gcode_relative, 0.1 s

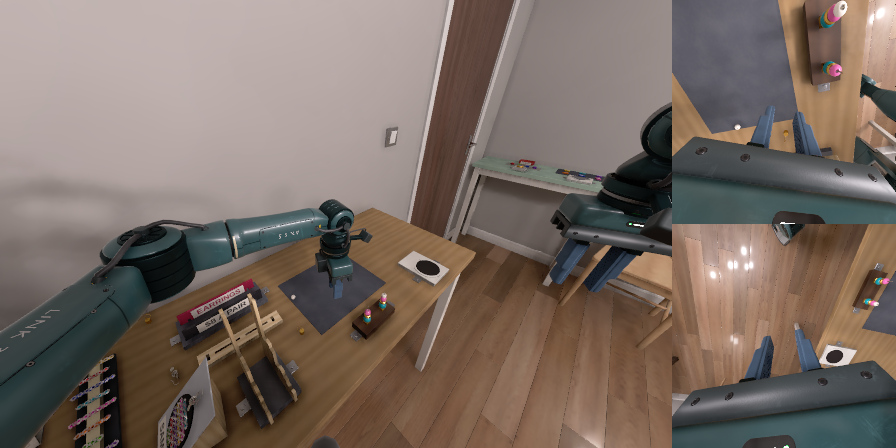R 350 -373 300, 1 0 -100, 42 91 1, 31. L 524 -18 106, 1 0 -100, -97 -25 -1, 27. Base. Camera 119 -3 542, 86 -3 -52, -4 -100 0

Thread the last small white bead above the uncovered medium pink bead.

T1 G91 G1 X0.0 Y0.0 Z0.0 A0.0 B0.0 C0.0 S31.8
T2 G91 G1 X10.3 Y19.8 Z-1.6
